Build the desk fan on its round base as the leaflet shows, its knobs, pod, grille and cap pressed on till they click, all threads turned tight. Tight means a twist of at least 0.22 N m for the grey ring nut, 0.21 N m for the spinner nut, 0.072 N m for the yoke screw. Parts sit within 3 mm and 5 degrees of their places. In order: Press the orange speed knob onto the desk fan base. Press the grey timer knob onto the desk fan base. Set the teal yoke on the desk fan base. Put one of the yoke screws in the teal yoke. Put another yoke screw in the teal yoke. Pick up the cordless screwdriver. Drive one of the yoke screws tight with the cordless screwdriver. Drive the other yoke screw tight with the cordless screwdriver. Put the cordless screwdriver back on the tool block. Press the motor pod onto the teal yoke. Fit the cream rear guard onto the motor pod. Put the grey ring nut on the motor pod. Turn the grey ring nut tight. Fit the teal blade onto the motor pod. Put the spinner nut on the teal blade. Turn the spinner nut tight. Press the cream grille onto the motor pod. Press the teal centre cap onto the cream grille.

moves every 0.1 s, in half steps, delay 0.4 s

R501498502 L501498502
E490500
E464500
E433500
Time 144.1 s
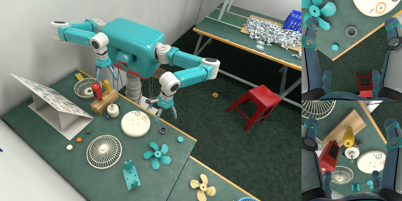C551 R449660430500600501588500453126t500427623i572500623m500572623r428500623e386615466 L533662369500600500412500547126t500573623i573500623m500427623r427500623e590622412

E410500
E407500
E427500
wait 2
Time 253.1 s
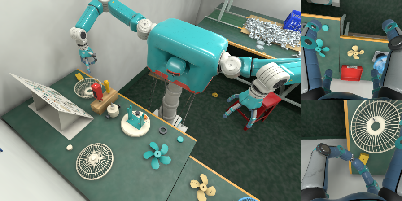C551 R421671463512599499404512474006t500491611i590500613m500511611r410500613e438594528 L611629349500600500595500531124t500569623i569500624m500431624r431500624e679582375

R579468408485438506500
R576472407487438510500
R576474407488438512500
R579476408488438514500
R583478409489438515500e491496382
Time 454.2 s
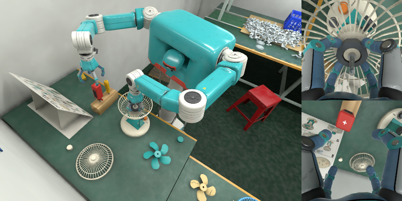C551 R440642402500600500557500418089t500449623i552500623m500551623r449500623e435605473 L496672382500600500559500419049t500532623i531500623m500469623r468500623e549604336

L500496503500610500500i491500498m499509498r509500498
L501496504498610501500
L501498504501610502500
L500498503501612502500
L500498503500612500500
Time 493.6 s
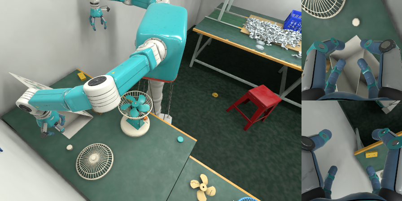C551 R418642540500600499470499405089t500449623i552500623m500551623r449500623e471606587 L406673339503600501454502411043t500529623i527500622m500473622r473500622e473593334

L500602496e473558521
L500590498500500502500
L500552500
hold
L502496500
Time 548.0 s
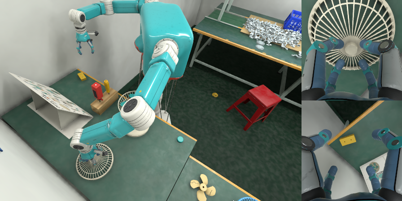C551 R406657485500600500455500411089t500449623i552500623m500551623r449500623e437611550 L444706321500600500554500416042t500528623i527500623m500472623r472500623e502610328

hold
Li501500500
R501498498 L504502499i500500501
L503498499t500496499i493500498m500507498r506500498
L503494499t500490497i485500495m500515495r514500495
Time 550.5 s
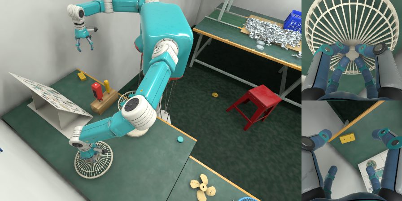C551 R406646485500600500461500408089t500449623i552500623m500551623r449500623e437604550 L444696323500600500559500419018t500517622i515500622m500486621r484500622e506602326

R502474501 L493408588500462500500
L490410587500462500500
R500496500 L484408583500462500500
L483408583500462500500
L481408586502462501500
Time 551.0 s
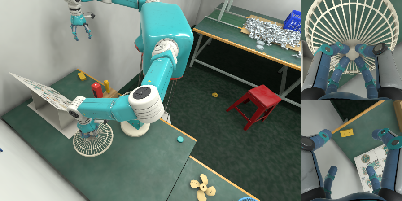C551 R406630485500600500467500406089t500449623i552500623m500551623r449500623e437590549 L444671345500600499582500442018t500517622i515500622m500486621r484500622e508590326

L481412588502464501500
L483416587501464498500e445474529
L484422583501464498500e446470533
L487438569500470500500
L492456552500480500500
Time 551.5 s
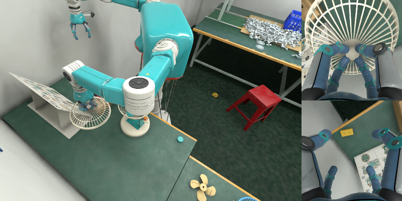C551 R406629485500600500467500406089t500449623i552500623m500551623r449500623e437590549 L439647368499600499597501474018t500517622i515500622m500486621r484500622e499584331

L498476527502488501500
L500490506
hold
hold
hold
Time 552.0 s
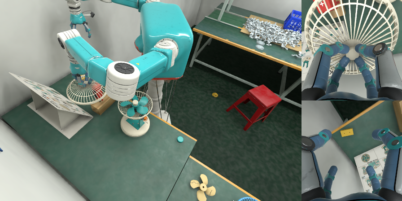C551 R406629485500600500467500406089t500449623i552500623m500551623r449500623e437590549 L436631387500600500600500500018t500517622i515500621m500486621r484500622e488579337

B500500505
B500500514
B499500526
B499501536
R505496498 L506496500 B499502544
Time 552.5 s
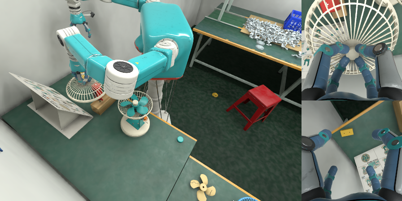C551 R406629485500600500467500406089t500449623i552500623m500551623r449500623e437590549 L436630387500600500600500501018t500517622i515500622m500486621r484500622e489579337

Lm500517491r520500488 B498504552
L501498498 B498505560
R503498499 B499507567
B499509571
R501498498 B498512574
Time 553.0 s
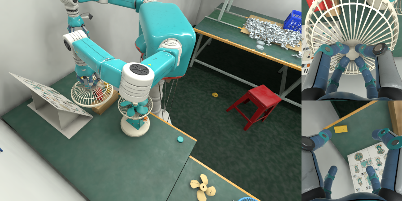C551 R406629471500600500478500402089t500449623i552500623m500551623r449500623e428590537 L447630378500600500599500513018t500517622i515500622m500486621r484500622e508579335

B498514577
B498517577
R501498498 L501498498 B497520575
B496522574
B496525573
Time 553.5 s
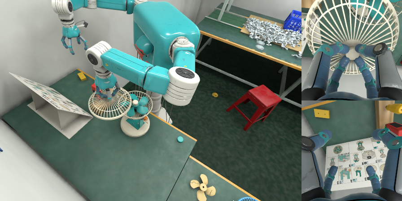C551 R410629441500600500504500400089t500449623i552500623m500551623r449500623e413590509 L474630362500600500592500538018t500517622i515500622m500486621r484500621e546579336

B496528569
B496531561
B497534554
B496536545
B496538533
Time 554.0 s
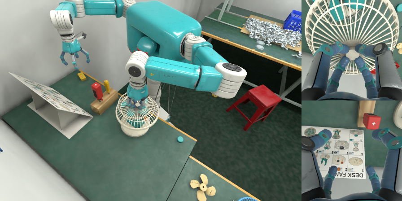C551 R423629410500600500533500406089t500449623i552500623m500551623r449500623e406590477 L507630353500600500578500563018t500517622i515500622m500486621r484500621e582579348

R497496504500500500500 B495540531
B496541525
B496542518
hold
R500498504 L499496503
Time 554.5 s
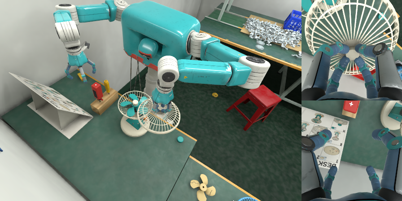C551 R434629392500600500550500414089t500449623i552500623m500551623r449500623e405590456 L528630351500600500564500577018t500517622i515500622m500486621r484500621e601579360

L499496503
hold
hold
hold
R501496504
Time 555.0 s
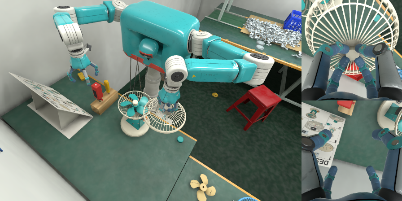C551 R437629390500600500552500415089t500449623i552500623m500551623r449500623e406590455 L531630352500600500562500578018t500517622i515500622m500486621r484500621e603579362

hold
hold
hold
L479502519 B500500500
L457506540
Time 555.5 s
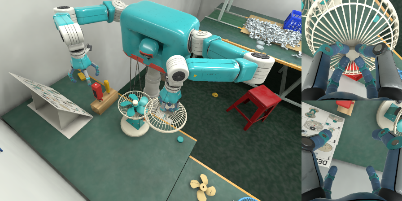C551 R438629390500600500553500415089t500449623i552500623m500551623r449500623e406590454 L533630352500600500561500579018t500517622i515500622m500486621r484500621e604579363

L437514558
L422522570498502501500
R499498503 L411526575498504501500
L406524574e397504488
L411518575
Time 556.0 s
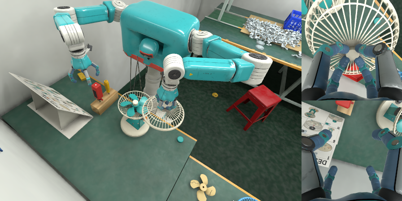C551 R438629390500600500554500416089t500449623i552500623m500551623r449500623e406590453 L527632357500600500561500579018t500517622i515500622m500486621r484500621e597580361

L418514570502502499500
L444528549
L473540525
L493530509
hold
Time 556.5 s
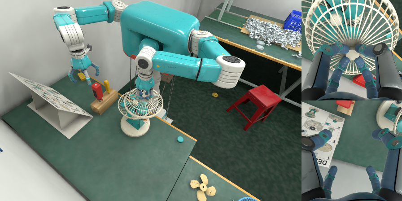C551 R438629390500600500554500416089t500449623i552500623m500551623r449500623e406590454 L502639377500600500563500578018t500517622i515500622m500486621r484500621e569582358

hold
hold
L499510498
L497524497503500501500
L497526499
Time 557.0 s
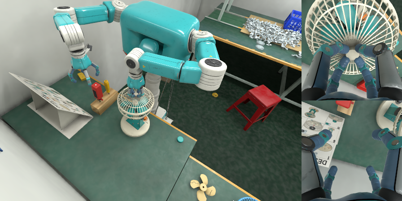C551 R438629390500600500554500416089t500449623i552500623m500551623r449500623e406590453 L496645382500600500563499577018t500517622i515500622m500486621r484500621e564585358

L500522500
L503516501
L503512503
L503506501
hold
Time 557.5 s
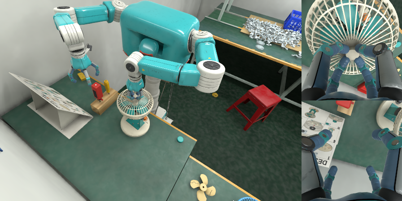C551 R438629390500600500553500415089t500449623i552500623m500551623r449500623e406590454 L495650381500600502563499577018t500517622i515500622m500486621r484500621e564589357

hold
hold
L501504502
L501510502
L501514502
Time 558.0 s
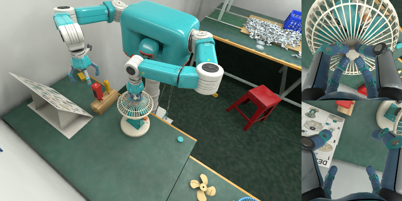C551 R438629390500600500553500415089t500449623i552500623m500551623r449500623e406590454 L496653381500600502563499577018t500517622i515500622m500486621r484500621e564590357

L501520502
L503526501i481501489m501516492r519501489
L503530501m500518490r519500490
hold
hold
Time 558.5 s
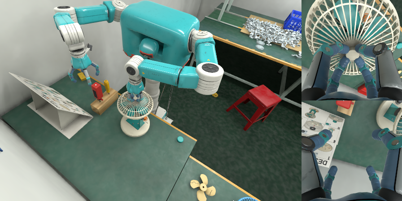C551 R438629390500600500553500415089t500449623i552500623m500551623r449500623e406590454 L496654381499600501563499577017t500517622i515500621m500486621r484500621e564590357

L503528501
hold
hold
L503518501
L503508501
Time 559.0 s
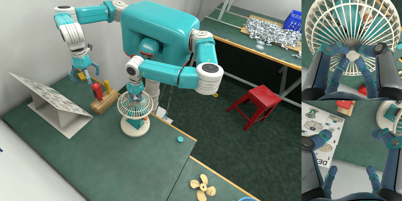C551 R438629390500600500553500415089t500449623i552500623m500551623r449500623e406591454 L496654381499600501563500577017t500517621i515500621m500486620r484500621e564591357

L503498501
L503490501
L503490501
hold
hold
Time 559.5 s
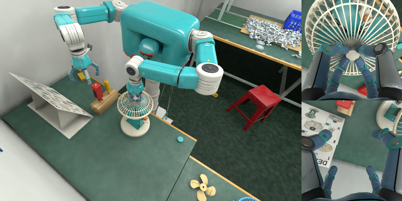C551 R438629390500600500553500415089t500449623i552500623m500551623r449500623e406591454 L496654381500600502563499577018t500517621i515500621m500486621r484500621e564590357

L501494502t500493497i490500495m500510495r510500495
L501498502t500500499i499500500m500501500r501500500
Lt500502500i501500500m500499500r499500500
Lt500503500i503500500m500497500r497500500
Lt500503500i503500500m500496500r497500500
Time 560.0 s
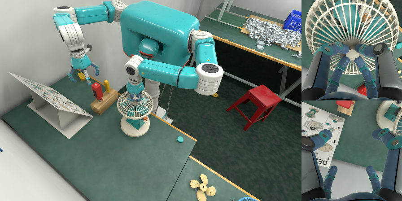C551 R438629390500600500553500415089t500449623i552500623m500551623r449500623e406590454 L496653381500600502563499577018t500517622i515500622m500486621r484500621e564590357

L503494501t500499500i500500499m500500499r500500499e499488503
L503476501t500508500i509500500m500490500r492500500e499484503
L507458502t500512501i514500501m500486501r487500501e507480502
L535450495500502500500m500486502e536472499
L567456489499506498500i509500501m500490502r491500501
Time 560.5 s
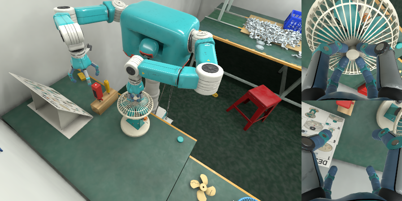C551 R438629390500600500553500415089t500449623i552500623m500551623r449500623e406591454 L496653381500600502563499577025t500521622i518500622m500482622r481500622e564589357

L596482482500510496500m500495501
L610514475502510493500t500502500i503500500m500497500
L614534467502510493500t500501500
L609544460502512493500r499500500
L603550456502512495500
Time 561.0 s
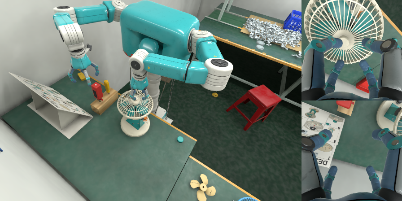C551 R438629390500600500553500415089t500449623i552500623m500551623r449500623e406590454 L505644379501600501566499575051t500532623i532500623m500468623r468500623e577584357

L598554454501510497500
L598560458499510498500
L598564465500510500500e580508536
L594572472499510503500e570508537
L586582478498510505500
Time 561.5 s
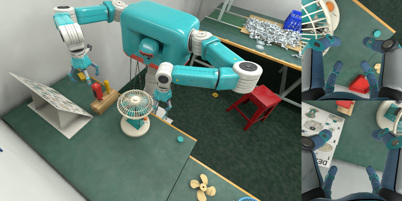C551 R438629390500600500553500415089t500449623i552500623m500551623r449500623e406590454 L535655368506600503573494568054t500534623i534500623m500466623r467500623e605589361

L572594485498510505500
L558604490498510507500
L541612495498510507500
L529614497498510505500
L515604499499508503500
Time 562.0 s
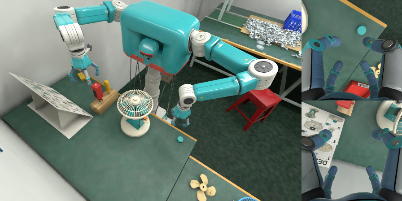C551 R438629390500600500553500415089t500449623i552500623m500551623r449500623e406590454 L560676360504600501579496561054t500534623i534500623m500466623r467500623e623593370

L507584502499506503500e478550487
L503546501e484526491
L503514501
hold
hold
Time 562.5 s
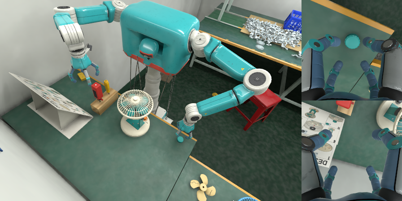C551 R438629390500600500553500415089t500449623i552500623m500551623r449500623e406590454 L568706358500600500584500554054t500534623i534500623m500466623r467500623e622606368

L499512492
L498528484499502498500
L498534488
L499528498500500500500
L501514502
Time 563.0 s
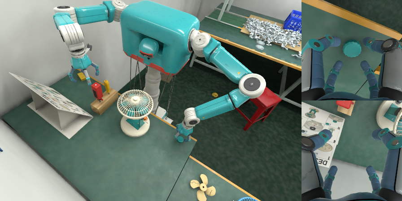C551 R438629390500600500553500415089t500449623i552500623m500551623r449500623e406590454 L568710358500600500585501553054t500534623i534500623m500466623r467500623e620608368

hold
L501498502
Lt500496500i496500500m500504500r504500500
Lt500488500i488500500m500512500r511500500
Lt500488500r511500500
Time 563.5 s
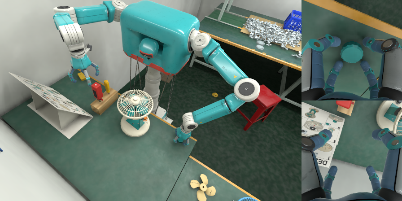C551 R438629390500600500553500415089t500449623i552500623m500551623r449500623e406590454 L568717356500600500585500553054t500534623i534500623m500466623r467500623e618612367

Lt500498500i498500500m500502500r502500500
Lt500494497i490500496m500510496r510500496
Lt500487494i482500492m500520491r519500492
Lt500483492i476500488m500525488r524500488
Li478500489m500522489r522500489
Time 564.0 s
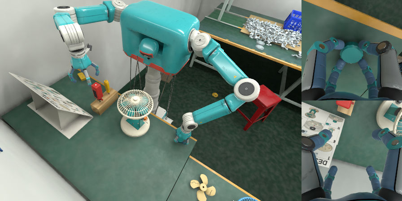C551 R438629390500600500553500415089t500449623i552500623m500551623r449500623e406590454 L568717356500600500585500553037t500525624i525500623m500474624r474500623e618613367

Li479500490
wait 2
L500478500
L498456501
L488432502
L474414506
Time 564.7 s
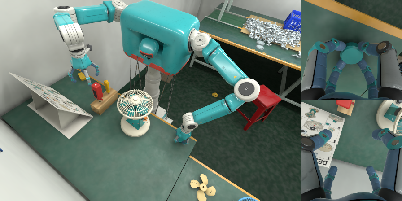C551 R438629390500600500553500415089t500449623i552500623m500551623r449500623e406590454 L568717356500600500585500553033t500523622i523500622m500476622r477500622e618613367

L461404509
L451400512
L444402515
L438404517499500503500e479464489
L435406521e471466485
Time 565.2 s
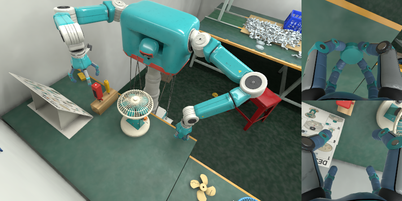C551 R438629390500600500553500415089t500449623i552500623m500551623r449500623e406590454 L562699357500600499585500553033t500523622i523500622m500477622r477500622e620603367

L435408525e466470483
L435412531e454472481
L435414538
L431416544
L430422546
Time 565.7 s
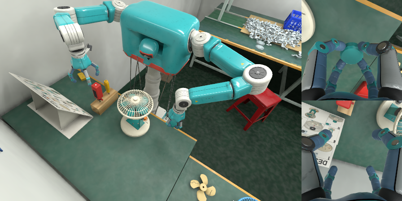C551 R438629390500600500553500415089t500449623i552500623m500551623r449500623e406590454 L546673362499600499585502553033t500523622i523500622m500477622r477500622e614593364

L425428546
L418432544499500498500
L410438539
L405446532501498497500
L402462525
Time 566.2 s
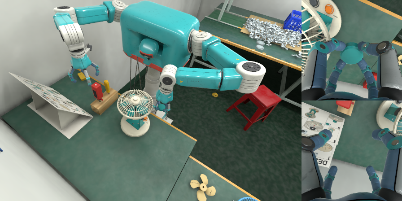C551 R438629390500600500553500415089t500449623i552500623m500551623r449500623e406591454 L526652373499600499585502553033t500523622i523500622m500477622r477500622e597587359

L407480519e404488507
L433508511e427504506
L464528505e462516502
L486524503
hold
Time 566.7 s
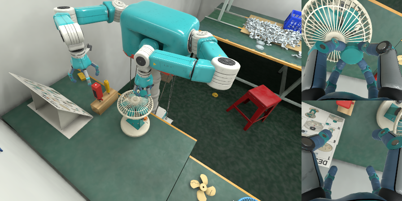C551 R438629390500600500553500415089t500449623i552500623m500551623r449500623e406591454 L501640381501600500585499553033t500523622i523500622m500477622r477500622e569582358

hold
hold
L504514500502500499500
L504528500506500498500
L503530501
